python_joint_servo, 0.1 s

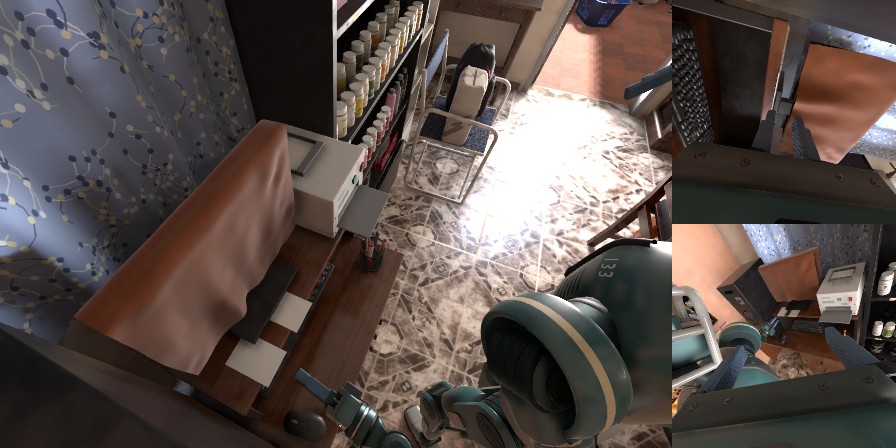R joints 85 43 -16 120 -57 82 23, 278 -100 428, 8 92 -37, 96 -17 -22, 110. L joints -52 -8 53 130 131 -10 -6, 190 537 20, 82 57 -1, 1 0 100, 24. Torso joints 500. Camera 52 517 719, 55 -20 -81, -35 -94 0
right.servo_j([1.477, 0.749, -0.281, 2.087, -0.990, 1.423, 0.402])
right.gripper.move(0.110)
left.servo_j([-0.905, -0.148, 0.931, 2.268, 2.294, -0.171, -0.113])
left.gripper.move(0.024)
torso.move(0.500)

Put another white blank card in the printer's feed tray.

right.servo_j([1.478, 0.747, -0.283, 2.087, -0.991, 1.423, 0.402])
left.servo_j([-0.890, -0.119, 0.924, 2.246, 2.289, -0.158, -0.108])
